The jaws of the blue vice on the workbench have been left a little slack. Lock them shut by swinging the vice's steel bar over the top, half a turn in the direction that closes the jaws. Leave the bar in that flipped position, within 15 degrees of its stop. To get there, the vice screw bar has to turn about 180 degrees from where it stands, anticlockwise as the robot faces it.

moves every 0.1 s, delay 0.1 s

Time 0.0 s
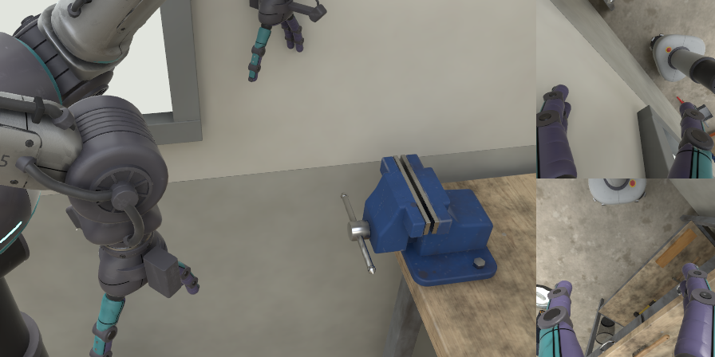C542 R476605322500600501558500581083t500450596i508549597m492549597e429539304 L503608430500600500442500418083t500550596i508451597m492451597e488543381

hold
L501503500504501500500t500496500i500504500m500504500
L502508500510503500500t500493500i500507500m500507500
L505515497517506499500t500490500i500510500m500510500
L507522494524509499500t500489500i500511500m500511500
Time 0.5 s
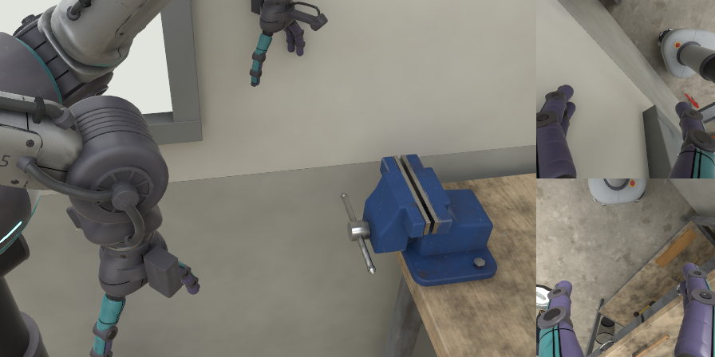C542 R476605322500600501558500581083t500450596i508549597m492549597e429539304 L504612430501599514438511422075t500544596i508457597m492457597e489545376

L507527490529511499500t500490500i500511500m500511500
L506529486530513499500t500492500i500511500m500511500
L504527484526514499500t500494500i500511500m500511500e496519469
L503522485521513499500t500495500i500511500m500511500e496508485
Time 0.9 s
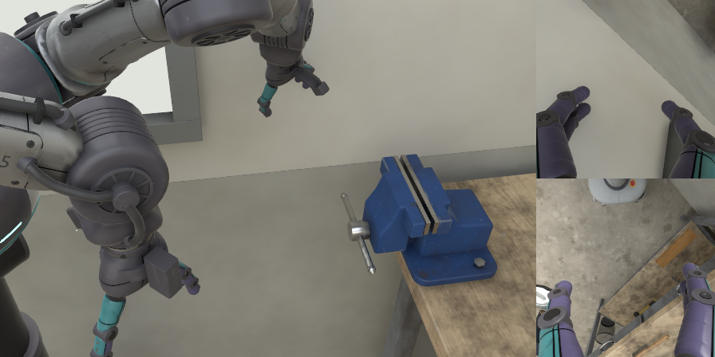C542 R476605322500600501558500581083t500450596i508549597m492549597e429539304 L507623425508585552426540446052t500533596i508470597m492470597e489554360

L501520487518512500500t500495500i500512500m500512500e500489513
L501520485517513500500t500493500i500507500m500507500e506486528
L505522479516516498500t500492500i500505500m500505500e511503515
L506523476514518496500t500492500i500504500m500504500
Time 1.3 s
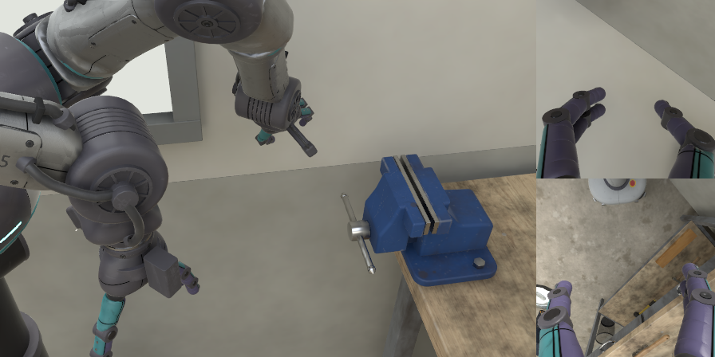C542 R476605322500600500558500581083t500450596i508549597m492549597e429539304 L508632418520569569418551473036t500527596i508480597m492480597e491552366

L506523475510518495500t500495500
L505523476505518493500t500495500
L504522476502517492500t500493498i500506498m500506498
L505522477498517490500t500499500i500501500m500501500
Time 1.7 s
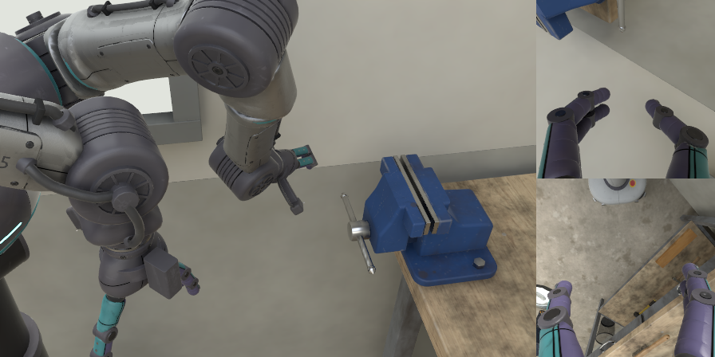C542 R476605322500600501558500581083t500450596i508549597m492549597e429539304 L511642408544559567420560500025t500520596i508483597m492483597e495564361

L506522477494516488500t500498500
L508522477491515485500i500498501m500498501
L509522478488515482500
L510522479486514480500i500499500m500499500
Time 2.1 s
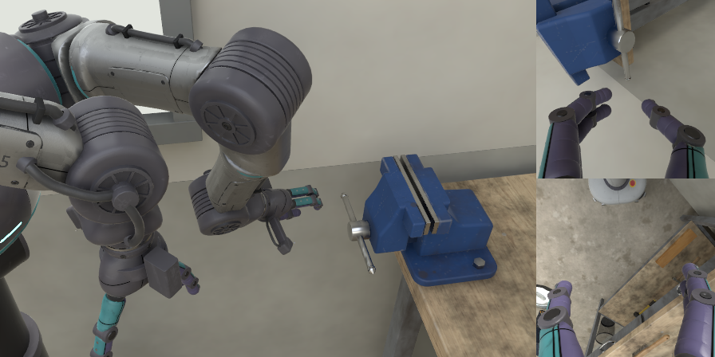C542 R476605322500600501558500581083t500450596i508549597m492549597e429539304 L514650399567554551433574509023t500518596i508484597m492484597e497574359

L512523480484512479500
L513521483484510478500
L514519487485508479500
L513515491488506483500
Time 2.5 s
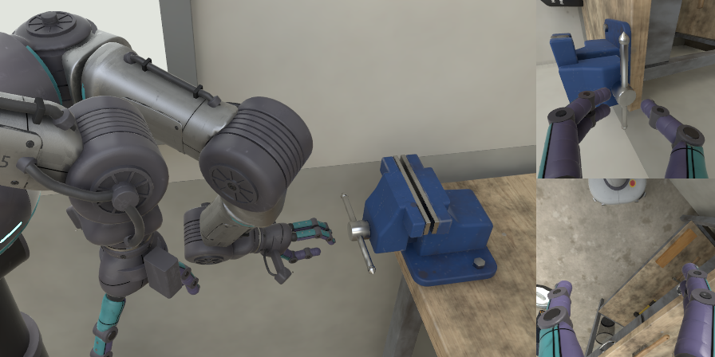C542 R476605322500600501558500581083t500450596i508549597m492549597e429539304 L521661390590535525464593497024t500518596i508483597m492483597e497596360

L510511495491504487500
L506506498495502492500
L502502500498501497500
hold
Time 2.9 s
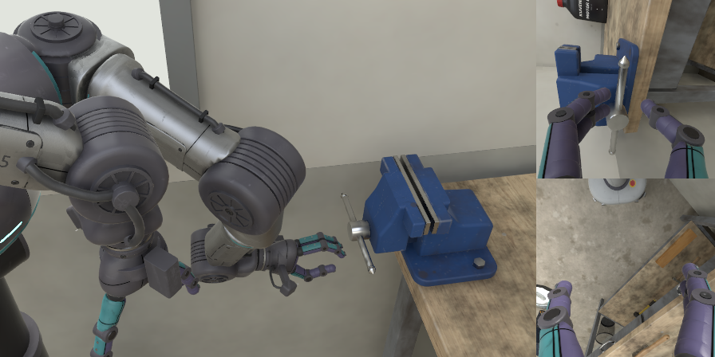C542 R476605322500600501558500581083t500450596i508549597m492549597e429539304 L524664388595525518476597490024t500518596i508483597m492483597e497602362

hold
L507500502
L515501503501500501500
L520503504502500501500
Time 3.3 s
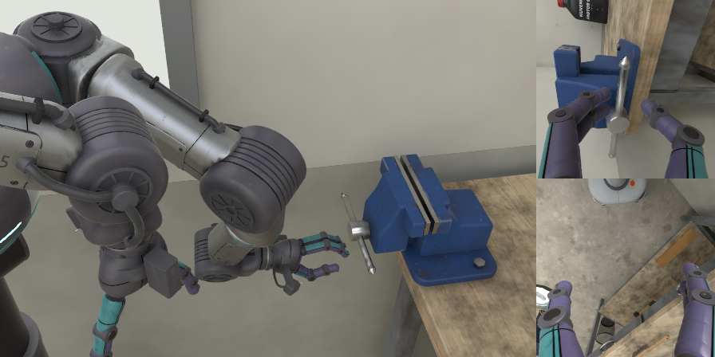C542 R476605322500600501558500581083t500450596i508549597m492549597e429539304 L527664389595526518476597491024t500518596i508483597m492483597e497602362

L523504505t500498500i500502500m500502500
L521504505501500500500t500494500i500506500m500506500
L517503504
L512502502t500494500i500506500m500506500
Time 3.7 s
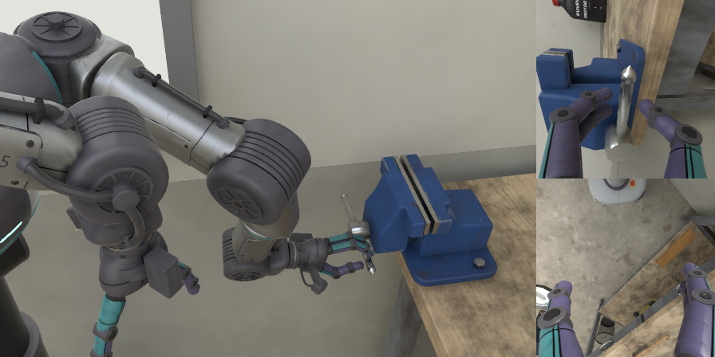C542 R476605322500600501558500581083t500450596i508549597m492549597e429539304 L535666391595526519475597492016t500514596i508487597m492487597e498602365

L507502501t500494500i500506500m500506500
Lt500494500i500506500m500506500
Lt500494500i500506500m500506500
Lt500494500i500506500m500506500
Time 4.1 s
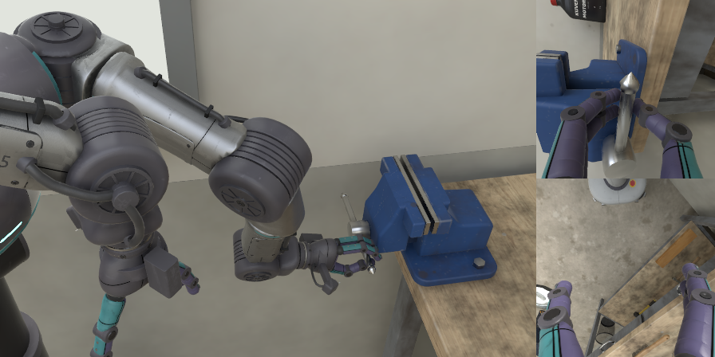C542 R476605322500600501558500581083t500450596i508549597m492549597e429539304 L537666392595526519475597492003t500507596i508493597m492493597e499602366

Lt500495500i500506500m500506500
L500499500499500500500t500495498i500504498m500504498
L500496501495498498500t500491495i500507496m500507496
L500492501489497494500t500487491i500509494m500509494
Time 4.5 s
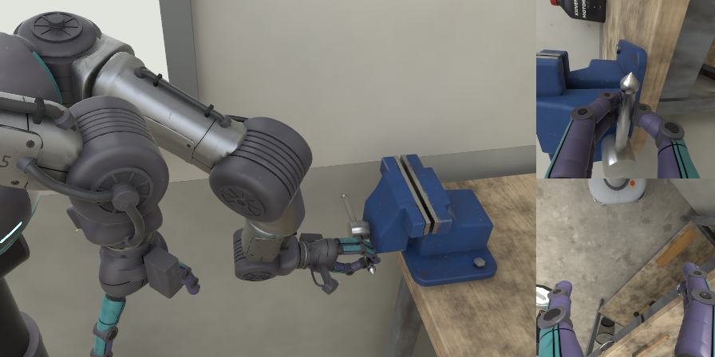C542 R476605322500600501558500581083t500450596i508549597m492549597e429539304 L537666392595526519476597489000t500505597i508498596m492498596e499602366

L499488502481495490500m500508496
L498484504474492488500t500486492i500508496
L498481508467490485500t500488493
L497481512462488482500i500507497
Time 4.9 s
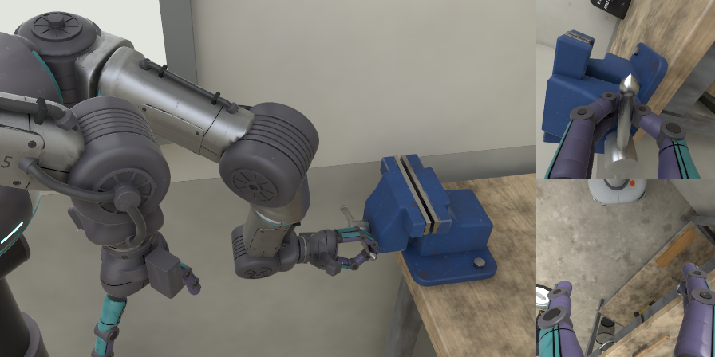C542 R476605322500600501558500581083t500450596i508549597m492549597e429539304 L538660393596516522496588454000t500503595i508500595m492499596e502599371

L496482515459487481500
L495485519459487481500m500507496
L495488521459487481500
L495492523460487481500m500507496
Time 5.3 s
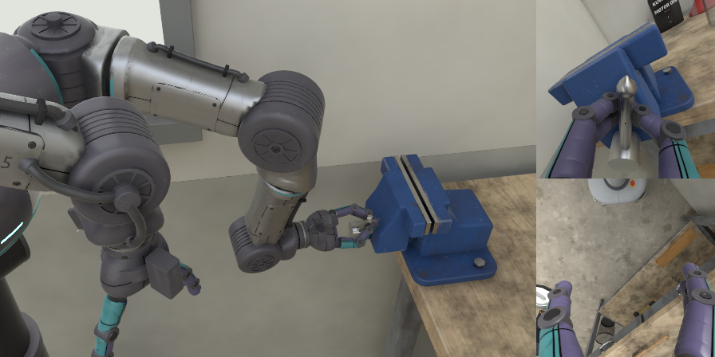C542 R476605322500600501558500581083t500450596i508549597m492549597e429539304 L537654400594505534529544415000t500503595i508501595m492500595e504596383

L494497524461487482500
L494501524462488483500
L495506524462488484500
L495510523463488485500
